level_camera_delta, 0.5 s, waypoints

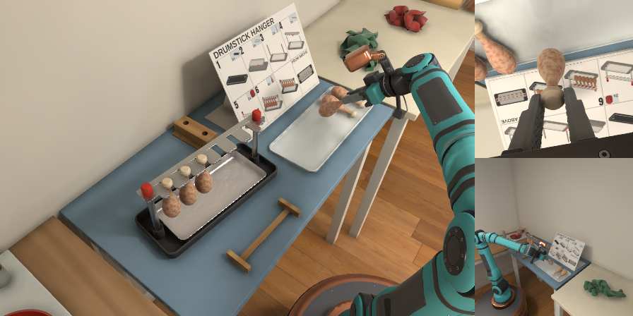R 329 691 897, -59 67 46, -61 0 -79, 23. Camera 838, 0 73 69, 100 0 0

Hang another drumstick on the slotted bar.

R417463394521504526498
